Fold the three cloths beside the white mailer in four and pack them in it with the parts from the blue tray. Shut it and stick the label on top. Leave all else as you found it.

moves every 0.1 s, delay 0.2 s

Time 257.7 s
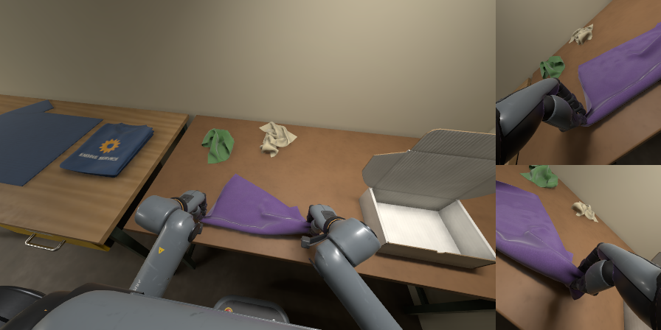C549 R550642309500600500505500600000t515539624i524551625m506549625r487548621e589612206 L458642321501600500477500403000t517464625i524449625m506450626r487453621e428616215 E509549

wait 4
Rm500490495
Rt504523490i499488495m500497497r500505500
Rt502502497i500505499m500511500r499513501
Rt501485500i502518500m500523502r498521500
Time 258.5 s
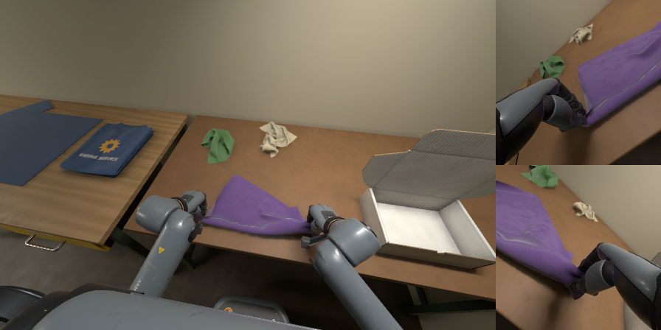C549 R550642309500600499505501600000t515539624i524552625m506549625r487549621e588612206 L458642321501600500477500403000t517464625i524449625m506450626r487453621e428616215 E509549

R501500500t501481500m500517500r499516500
Ri501516500m500512499r499507499
Rt500493500i501507500r500505500
Ri500502500
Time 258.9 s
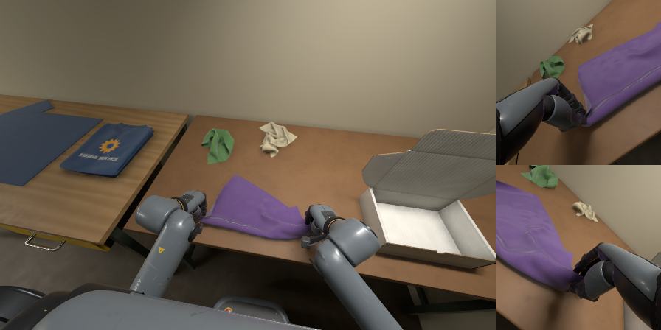C549 R550642309500600499505501600030t516523624i526569625m506570625r486568621e589612206 L458642322501600500477500403000t517464625i524449625m506450626r487453621e428616215 E509549

hold
hold
hold
hold
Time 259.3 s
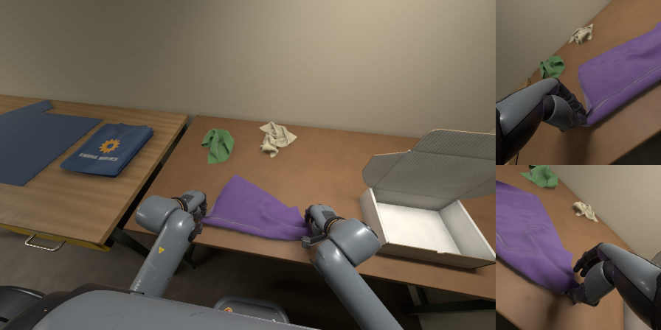C549 R550642309500600499505501600034t516521624i526571625m506572625r485571621e589612206 L458642322501600500477500403000t517464625i524449625m506450626r487453621e428616215 E509549

R501499500
hold
R502499499
hold
R501499500
hold
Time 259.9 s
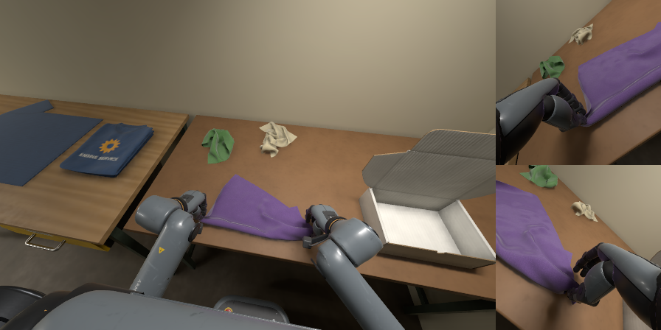C549 R551642308500600499505501600034t516521624i526571625m506572625r485571621e589612205 L458642322501600500477500403000t517464625i524449625m506450626r487453621e428616215 E509549

hold
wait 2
R504489501
R507479503
R507477504
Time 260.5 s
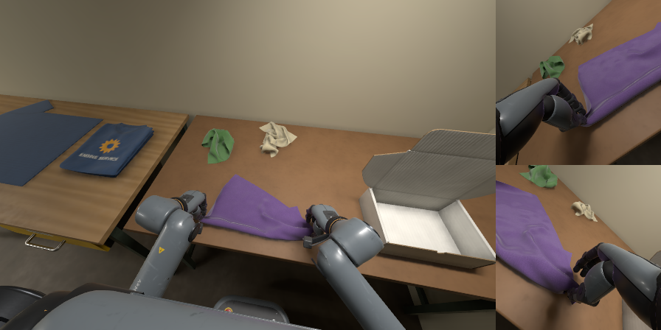C549 R552638309500600500505500600034t516521624i526571625m506572625r485571621e589612206 L458642322501600500477500403000t517464625i524449625m506450626r487453621e428616215 E509549

R505479504501501500500e468517503
R505480505e429530501
R504481504e416527507
R503483505499500499500e440515516
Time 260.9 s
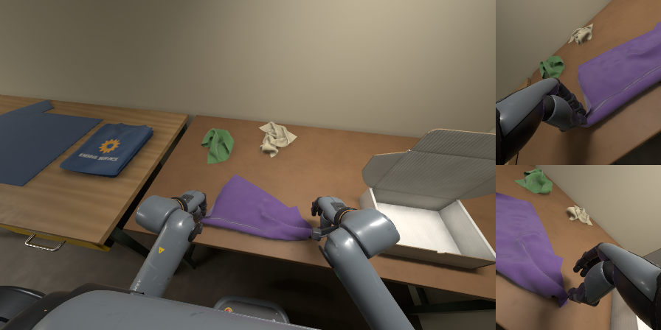C549 R554630311499600501505499600034t516522624i526571625m506572625r485571621e576618208 L458642321500600500477500403000t517464625i524449625m506450626r487453621e428616215 E509549

R502486510499499499500e482507522
R499490516e514503526
R492494521500498500500e521502529
R483496525500497500500e516501532
